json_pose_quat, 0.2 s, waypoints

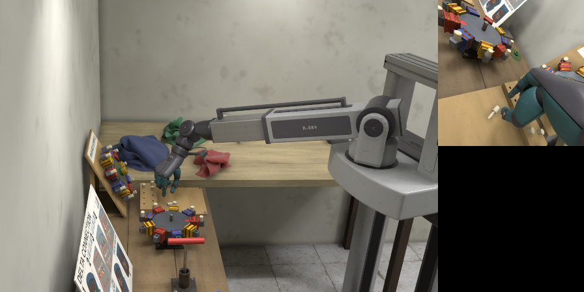R 564 -419 60, 0 -1 -100, 92 39 0, 9, tips 15 28 122, 15 67 123, 6 36 87, -9 32 78, -19 32 70. Base. Camera 1131 1182 986, -39 -83 -40, -91 40 7
{"arm": {"position": [0.564, -0.419, 0.060], "rotation": [0.004, 0.553, 0.833, -0.001], "gripper": 0.009, "thumb": [0.015, 0.028, 0.122], "index": [0.015, 0.067, 0.123], "middle": [0.006, 0.036, 0.087], "ring": [-0.009, 0.032, 0.078], "little": [-0.019, 0.032, 0.070]}, "base": [0.000, 0.000, 0.000]}

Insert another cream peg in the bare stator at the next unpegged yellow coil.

{"arm": {"position": [0.562, -0.420, 0.057], "rotation": [0.002, 0.482, 0.876, -0.003], "gripper": 0.008, "index": [0.016, 0.067, 0.123], "middle": [0.006, 0.036, 0.086], "ring": [-0.009, 0.032, 0.077], "little": [-0.018, 0.033, 0.070]}}
